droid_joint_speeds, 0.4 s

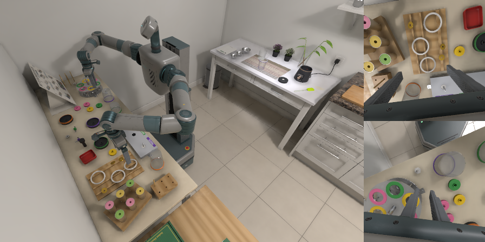R joints 95 75 -91 131 -86 92 86, 432 -389 118, 0 0 -100, 52 85 0, 30. L joints 104 61 -95 101 -82 96 -139, 581 404 178, 0 0 -100, 0 -100 0, 128. Torso joints 684. Base. Camera 705 1057 1048, -44 -53 -72, -77 64 0

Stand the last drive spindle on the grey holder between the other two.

[0.01, 0.02, 0.01, 0.03, 0.00, 0.00, 0.01, 0.76, 0.01, 0.02, 0.01, 0.04, 0.00, 0.01, 0.02, 0.00, 0.000, -0.087, 0.000, -0.004]
